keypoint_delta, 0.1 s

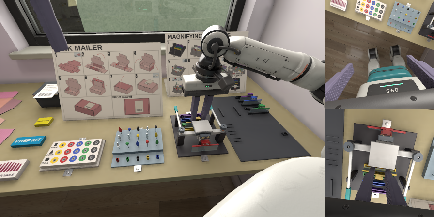R 124 355 363, 1 100 1, -100 1 -9, 24. L -151 29 96, 0 100 0, 84 0 55, 128. Base. Head -33 40. Camera 415, 0 64 77, 100 0 0

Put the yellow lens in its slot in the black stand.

R498503501479500499526500503 L500500500 B500500500 E500500
